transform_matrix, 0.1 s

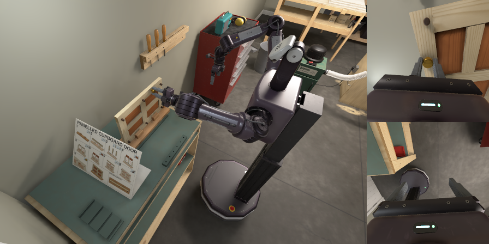R 430 -277 232, 0 0 -100, 0 -100 0, 110. L 670 124 290, 100 0 1, 1 26 -96, 26. Base. Camera 113 819 1050, 29 -58 -76, -87 -50 5
right matrix: 1.000 0.000 -0.002 0.430 0.000 -1.000 0.001 -0.277 -0.002 -0.001 -1.000 0.232; gripper: 0.110
left matrix: 0.006 0.012 1.000 0.670 -0.965 0.263 0.002 0.124 -0.262 -0.965 0.013 0.290; gripper: 0.026
base: 0.000 0.000 0.000

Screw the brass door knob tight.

right matrix: 1.000 0.000 -0.002 0.430 0.000 -1.000 0.002 -0.277 -0.002 -0.002 -1.000 0.232
left matrix: 0.004 0.005 1.000 0.670 -0.966 0.258 0.003 0.124 -0.258 -0.966 0.006 0.291; gripper: 0.039
